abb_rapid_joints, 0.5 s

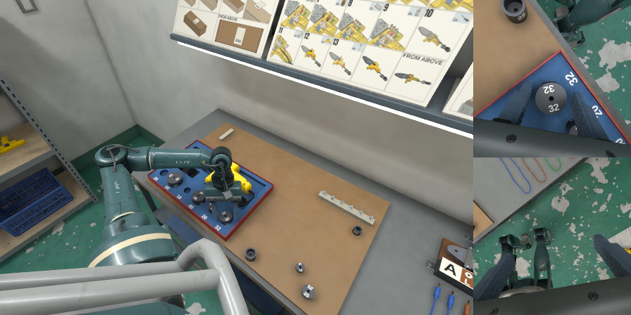R joints -16 135 41 96 -45 100 -147, 382 -292 1159, 0 0 -100, 0 -100 0, 110. L joints 87 94 -92 120 -72 86 -93, 292 364 864, -16 -30 -94, -88 47 0, 54. Torso joints 310. Base. Camera 152 -43 1561, 30 64 -71, 89 -46 -4
T_ROB_R: MoveAbsJ [-15.8,135.2,40.8,95.6,-44.5,99.8,-147.4], vmax, fine, tool0;
T_ROB_R: g_MoveTo 110.0;
T_ROB_L: MoveAbsJ [86.7,94.1,-92.0,119.9,-72.3,86.2,-93.4], vmax, fine, tool0;
T_ROB_L: g_MoveTo 54.2;
Set_torso [310.2];
Set_base [0.0,0.0,0.0];

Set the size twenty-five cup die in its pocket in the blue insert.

T_ROB_R: MoveAbsJ [-15.8,135.2,40.8,95.6,-44.5,99.7,-147.4], vmax, fine, tool0;
T_ROB_L: MoveAbsJ [89.0,93.1,-87.9,121.3,-69.2,91.1,-90.2], vmax, fine, tool0;
